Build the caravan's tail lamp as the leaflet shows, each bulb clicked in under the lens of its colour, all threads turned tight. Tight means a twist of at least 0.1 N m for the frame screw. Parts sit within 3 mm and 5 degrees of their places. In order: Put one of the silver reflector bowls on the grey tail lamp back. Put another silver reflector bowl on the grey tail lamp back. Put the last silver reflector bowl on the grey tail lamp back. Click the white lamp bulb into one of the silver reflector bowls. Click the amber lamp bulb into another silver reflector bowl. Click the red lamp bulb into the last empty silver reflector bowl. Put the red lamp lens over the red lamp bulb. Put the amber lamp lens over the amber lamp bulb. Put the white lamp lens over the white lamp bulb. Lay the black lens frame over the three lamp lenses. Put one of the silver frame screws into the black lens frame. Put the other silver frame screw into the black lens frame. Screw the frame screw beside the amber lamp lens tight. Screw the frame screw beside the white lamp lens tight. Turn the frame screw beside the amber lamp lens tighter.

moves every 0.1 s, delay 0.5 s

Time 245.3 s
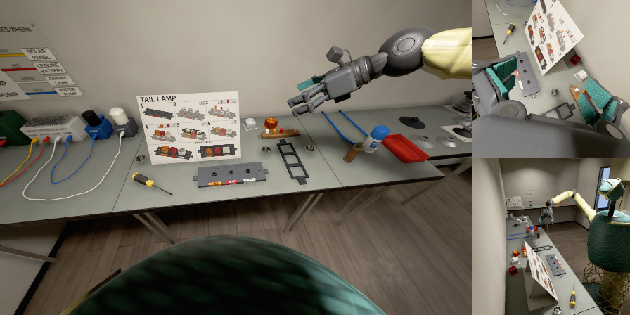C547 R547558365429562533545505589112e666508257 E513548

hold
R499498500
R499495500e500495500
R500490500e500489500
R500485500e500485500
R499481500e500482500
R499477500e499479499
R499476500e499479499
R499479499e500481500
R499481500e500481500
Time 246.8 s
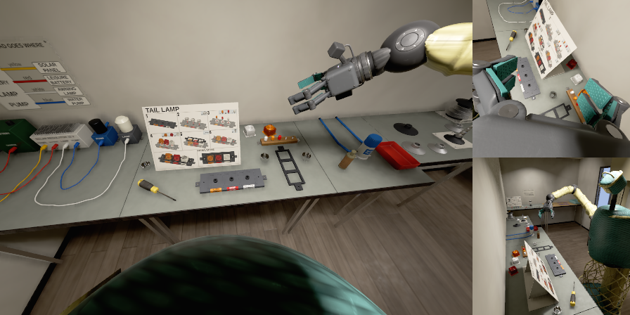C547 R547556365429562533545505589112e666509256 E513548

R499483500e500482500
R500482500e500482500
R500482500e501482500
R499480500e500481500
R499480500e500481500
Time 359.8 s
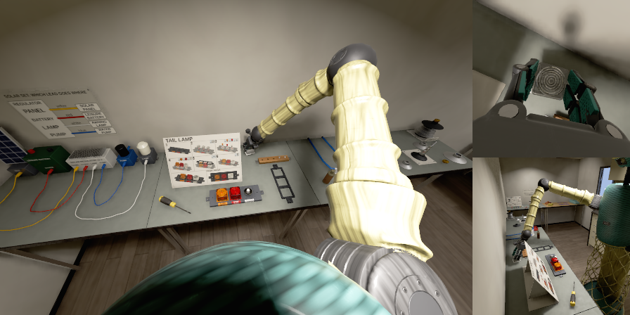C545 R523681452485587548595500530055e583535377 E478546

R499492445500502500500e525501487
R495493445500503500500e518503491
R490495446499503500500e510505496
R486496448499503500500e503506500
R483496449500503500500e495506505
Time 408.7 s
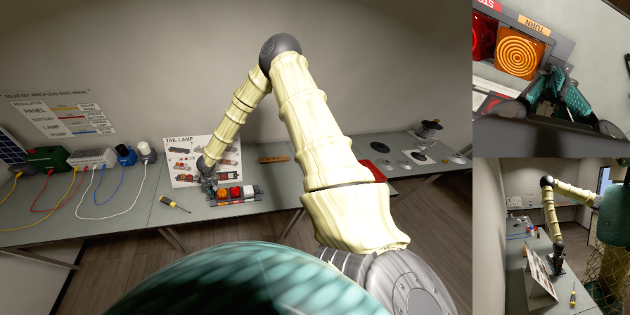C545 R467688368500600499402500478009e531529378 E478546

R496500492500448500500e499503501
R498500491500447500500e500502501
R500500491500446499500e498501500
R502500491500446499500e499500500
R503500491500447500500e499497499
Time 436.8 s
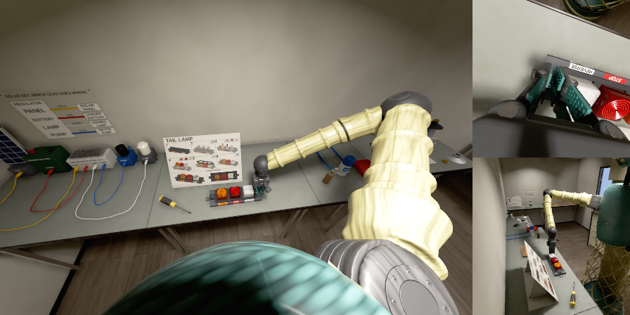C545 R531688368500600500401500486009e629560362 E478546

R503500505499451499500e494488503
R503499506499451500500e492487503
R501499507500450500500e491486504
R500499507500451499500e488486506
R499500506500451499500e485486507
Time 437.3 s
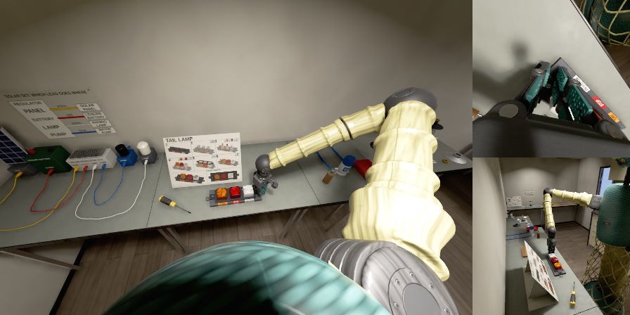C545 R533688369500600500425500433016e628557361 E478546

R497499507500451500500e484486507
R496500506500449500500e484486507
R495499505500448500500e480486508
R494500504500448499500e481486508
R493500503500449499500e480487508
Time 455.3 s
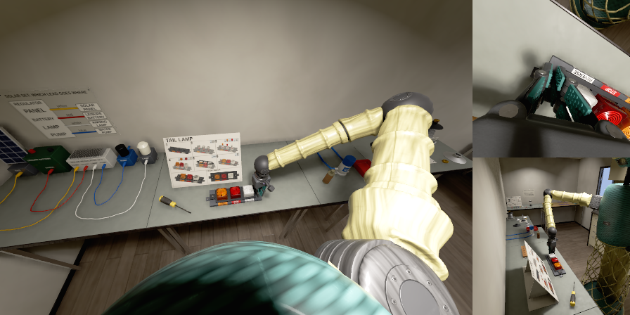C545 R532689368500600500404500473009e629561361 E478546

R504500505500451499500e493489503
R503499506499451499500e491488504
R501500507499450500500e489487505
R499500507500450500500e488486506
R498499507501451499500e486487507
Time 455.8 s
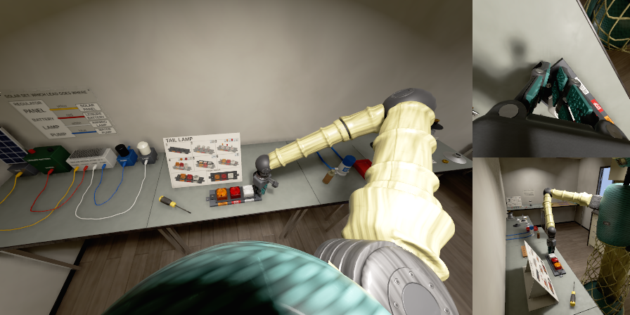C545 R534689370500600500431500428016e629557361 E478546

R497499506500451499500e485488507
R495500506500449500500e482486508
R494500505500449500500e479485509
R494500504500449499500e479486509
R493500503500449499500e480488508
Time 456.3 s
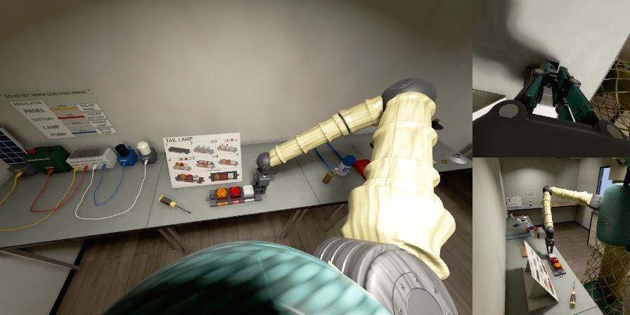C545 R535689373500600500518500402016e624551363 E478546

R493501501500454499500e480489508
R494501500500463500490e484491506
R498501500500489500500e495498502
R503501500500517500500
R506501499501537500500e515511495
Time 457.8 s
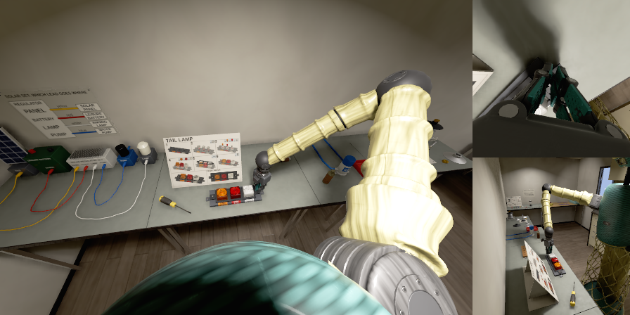C545 R534689375500600500555500416009e621548365 E478546

R495501494499550501500e505513498
R494501495499549501500e503512499
R493501496500549501500e504512499
R494501497500542501500e501510500
R495501499499532501500e501508500
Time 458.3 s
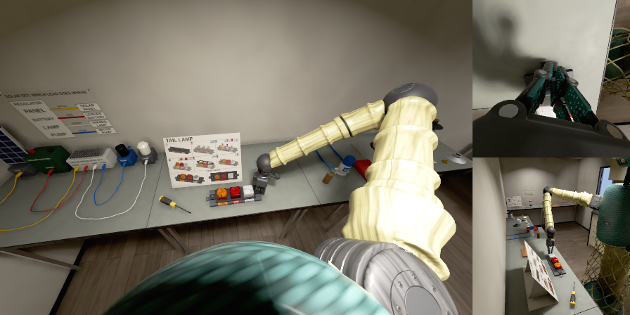C545 R535689371500600501464501407009e628555362 E478546

R497501499499518501500
hold
hold
R502500500500485500510
R504500501500470500507
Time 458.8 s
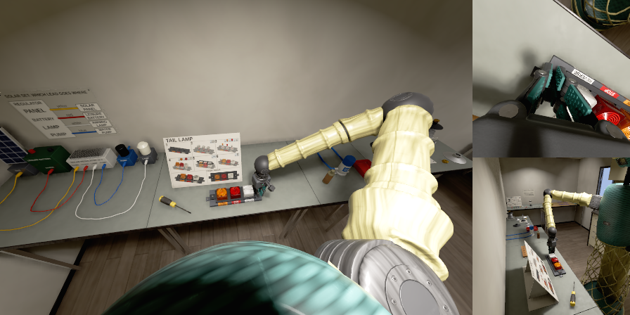C545 R532689368500600501405501470009e629561361 E478546

R505500502500460499500e499492500
R506500503500453499500e498492500
R505500505500451499500e498489501
R504500506500451499500e494488503
R503500506500450499500e492487504
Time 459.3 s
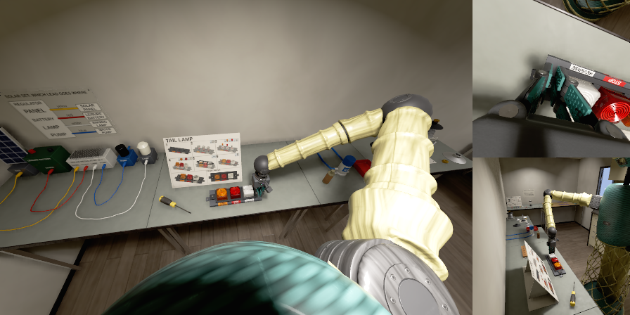C545 R532689368500600500403500476010e630561361 E478546

R501500506500450499500e490487505
R500500507500451499500e488487506
R499500507500450499500e488487506
R498500507500450499500e486486507
R496500506500450499500e482484509
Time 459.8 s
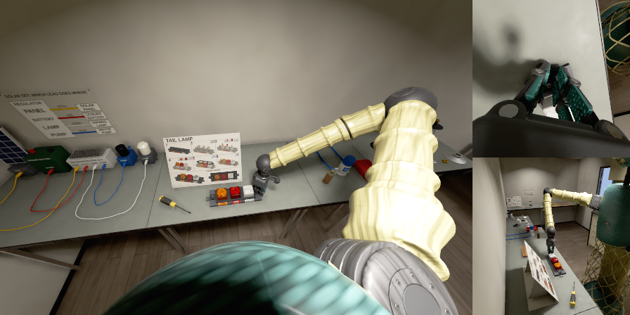C545 R534689371500600500455500411016e628556361 E478546

R495500505500449499500e481485509
R493500504499449500500e481487508
R493500504500449500500e480487508
R493501503500452500500e480488508
R494501501500458499500e482490507
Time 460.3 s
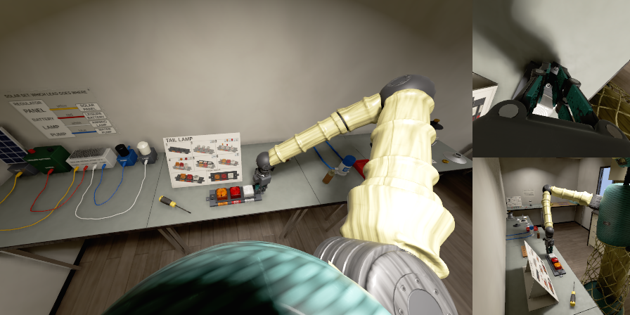C545 R535689374500600500547500412016e622549364 E478546

R496501499500471499484
R498501499500487500500
hold
R500500500
R501500500501507500500
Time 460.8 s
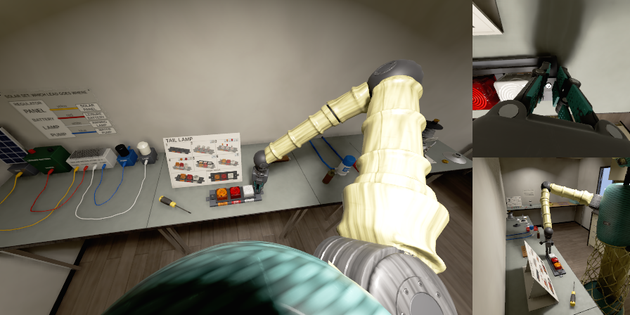C545 R531689377500600500599500488016e611541369 E478546

R503500500501520500500e510507497
R505501500500534500500
R506501499500544501500e519512493
R507501497501550501500e522515491
R506500495501551500500e520514492
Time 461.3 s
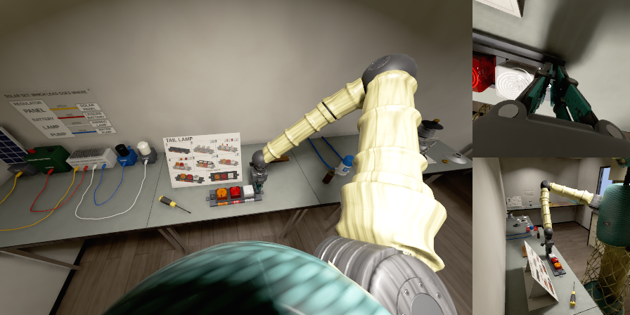C545 R530689377500600499599500515009e607539370 E478546

R505501494500550500500e517514493
R503501494500549500500e517515493
R500501493500549500500e513515495
R498501493500549500500e511514496
R497501493500550501500e509513496
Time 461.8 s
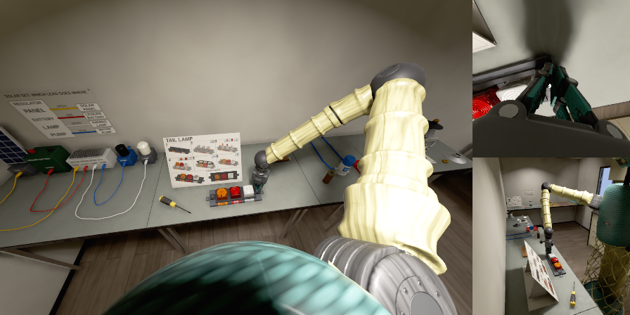C545 R533689376500600500587500450009e616544367 E478546

R495501494500550501500e507513497
R494501495500549501500e508513497
R493501496500549501500e505514498
R493501497500549501500e503513499
R494501498500550501500e505513498
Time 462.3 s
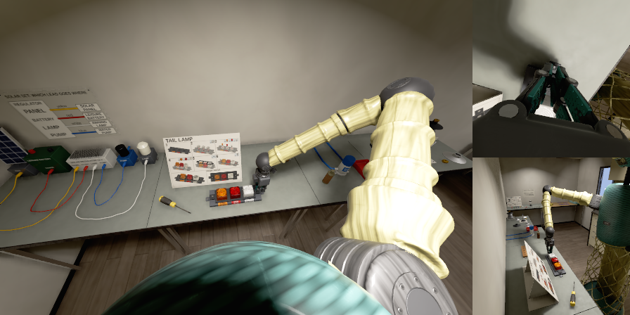C545 R534689373501600500510500401009e624552363 E478546

R494501499500546501500e503511499
R495501499500539501500e503509499
R497501500500525501500e502506499
R498501500500510500500
hold
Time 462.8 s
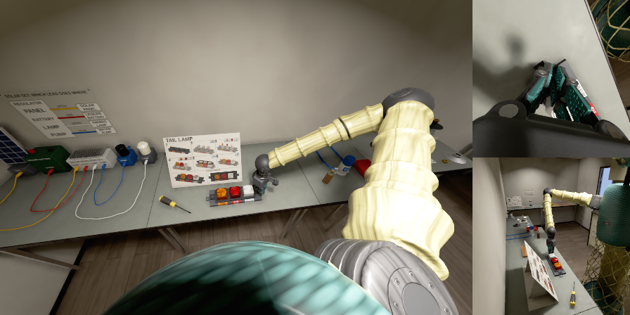C545 R533689370501600500426500433009e628558362 E478546

hold
R500500500500500500500
R500499500500500500510
R500499500500500500507
hold
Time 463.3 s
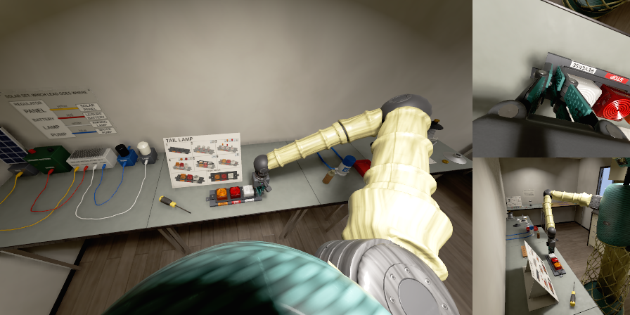C545 R531689370500600500401500485009e629562361 E478546

hold
hold
R499499499
hold
hold
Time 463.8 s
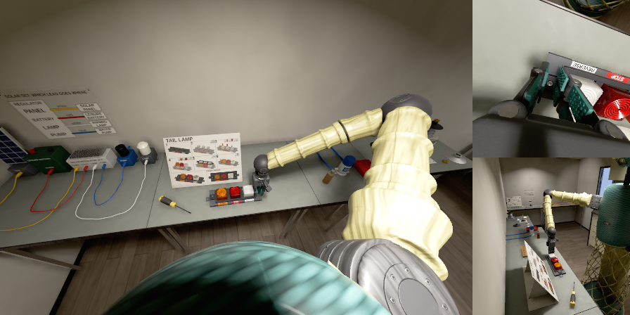C545 R531689370500600500401500485016e630562361 E478546

hold
R499483500
R498465500
R492455498e510485490
R485453496500497500500e502484495
R480465496500478499500e489482505
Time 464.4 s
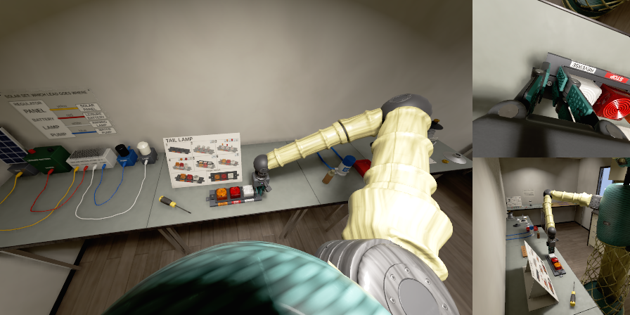C545 R531689369500600500401500485016e629562361 E478546

R476481496500458499500e479483513
R472491496499450499500e473485518
R469494495499448500500e467485520
R467497494500448500500e463486521
R465498494500448500500e460488521
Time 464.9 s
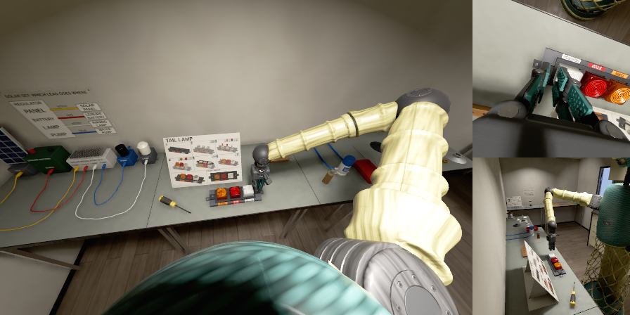C545 R528671369500600500401500483016e633555358 E478546

R463499494500448500500e456490521
R464500494500449500500e458491518
R465500493500449500500e458492516
R465499494500449500500e459493514
R464499494500448500500e459494513
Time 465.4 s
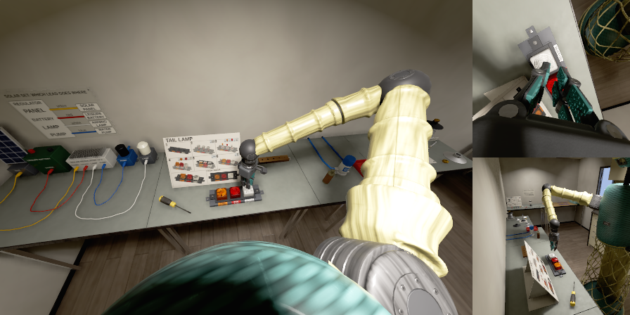C545 R513665366500600500452500412016e617546367 E478546

R465501494500449500500e461496511
R467502494500449500500e464497510
R469504494500449500500e466500509
R473509495500450500500e467503507
R477514496500455500500e469506506
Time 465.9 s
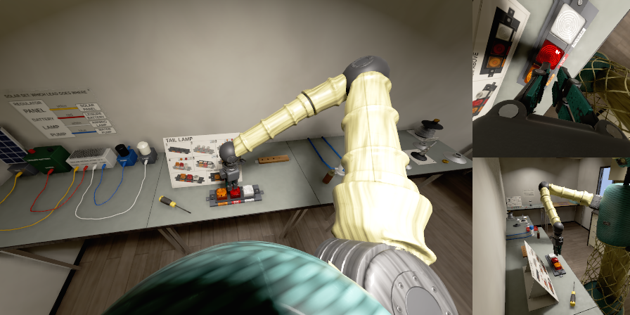C545 R493664363500600500548500412016e593541377 E478546

R481525497500473500500e473515508
R485535498500491501500e474523508
R491537498e481525507
R497532499e489523505
R500523500e493516503
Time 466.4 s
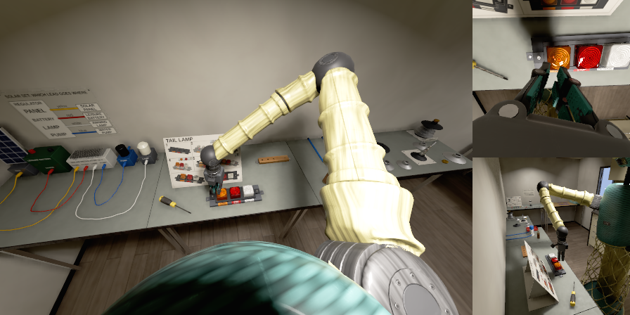C545 R476667360501600500600499491016e572540382 E478546

R501514500e498509502
R501507500500500500500e499506501
R500505499
hold
R500501500
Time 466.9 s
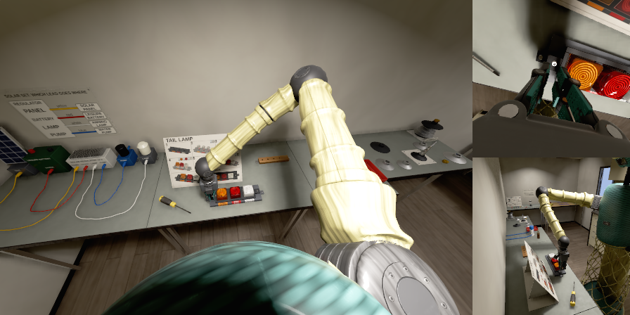C545 R469684358500600500599500515016e560551385 E478546

hold
hold
R501500500
R501501500500500500484
hold
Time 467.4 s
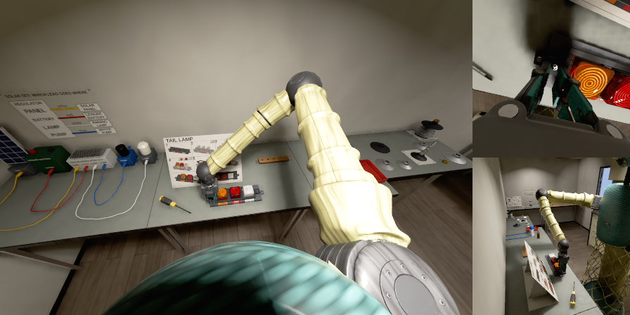C545 R469689358500600500599500515016e558555386 E478546

hold
hold
R500501500500503500500
R498501500500515500500
R496501500500529500500e502508501
R494501501500541500500e503514501
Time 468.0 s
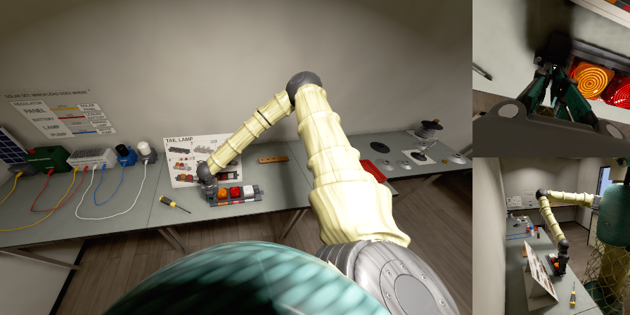C545 R469689358500600500599500515009e558555386 E478546

R493501503500549501500e503514501
R494501504500551501500e503513501
R495501506500553501500e505511501
R496501507500554500500e507512501
R498501507501554500500e509513501
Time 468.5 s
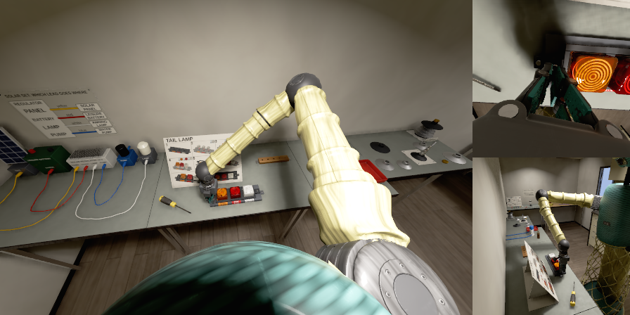C545 R468689358500600500599500485009e558556386 E478546

R501501508501555500500e509513500
R503501508500555500500e512510500
R504501507500553500500e510511499
R505501506501553500500e509511499
R505501505501553500500e510511499
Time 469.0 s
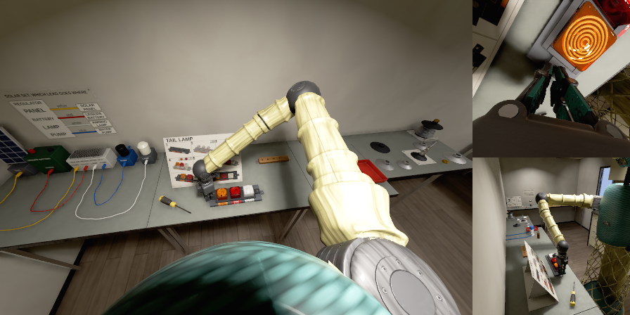C545 R464689361500600499543499410009e560562387 E478546

R505501505501553500500e510510499
R506501504500552500500
R506501503500547500500e512509499
R505501502501538500500e509509499
R503501502501523500500
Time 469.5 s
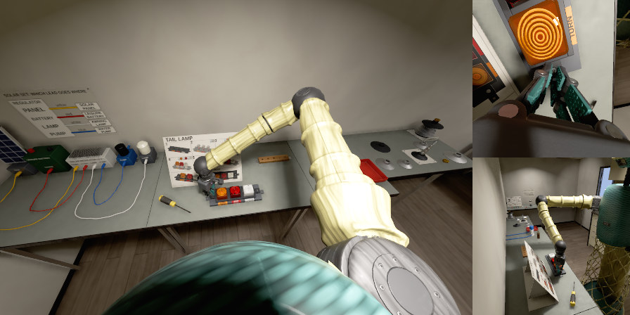C545 R465688365500600500446500416009e566568387 E478546

hold
R501501501
hold
hold
R501500501
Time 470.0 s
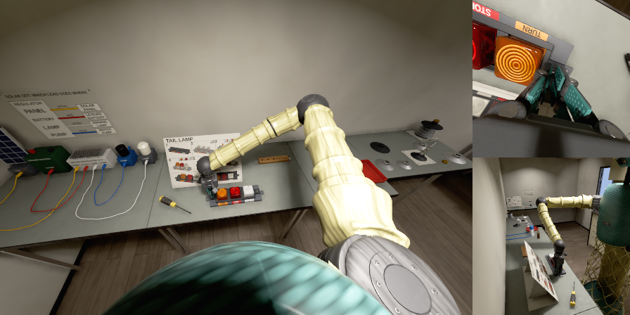C545 R468689366500600500402500481009e572573386 E478546

R501499501500501499510
R501498501500501499507
hold
hold
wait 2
R500484499
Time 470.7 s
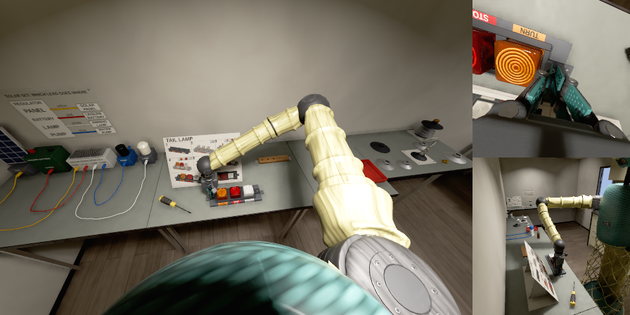C545 R468689367500600500401500485011e572573386 E478546

R501467499500499500540e508482498
R502454497500493500540e514474497
R504452493500486500540e514471496
R508454486500483500533e514472494
R514460479500482499500e518476493
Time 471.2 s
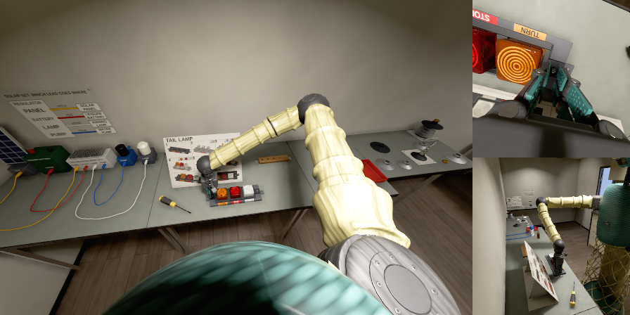C545 R468688367500600500401500485015e572573386 E478546

R519465474500483499500e519480492
R520470472499485500500e521482492
R516479476499488500500e515487493
R511486483500492499500e510492496
R505493492499496499500e504497498
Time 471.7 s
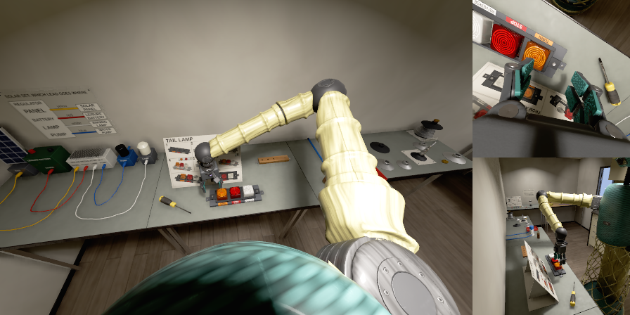C545 R471664362500600500406500465070e579559384 E478546

hold
hold
R500500499
hold
hold
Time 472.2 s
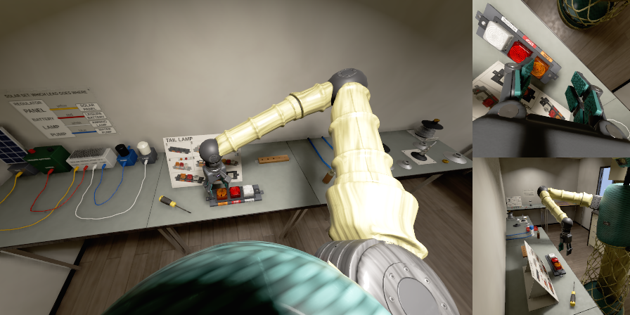C545 R480651351500600501416500445070e588551380 E478546

hold
hold
hold
hold
hold
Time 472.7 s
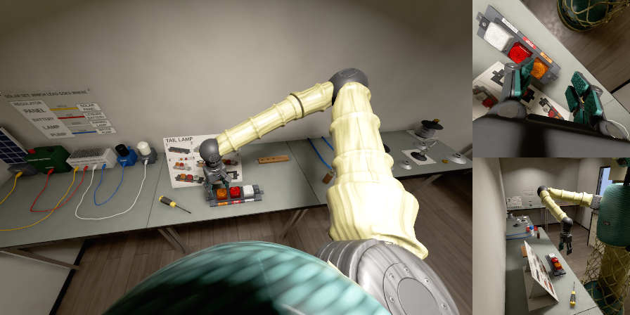C545 R480651351500600500417500445070e589551380 E478546

hold
hold
hold
hold
hold
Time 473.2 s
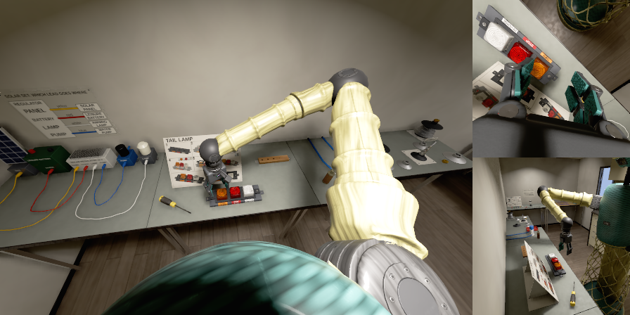C545 R480651351500600500417500445070e589551380 E478546

hold
hold
hold
hold
hold
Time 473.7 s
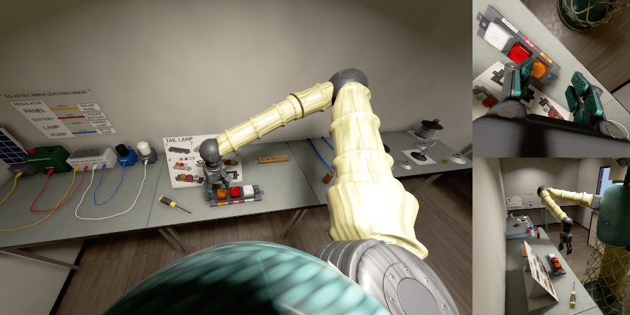C545 R480651351500600500417500445070e589551380 E478546

done
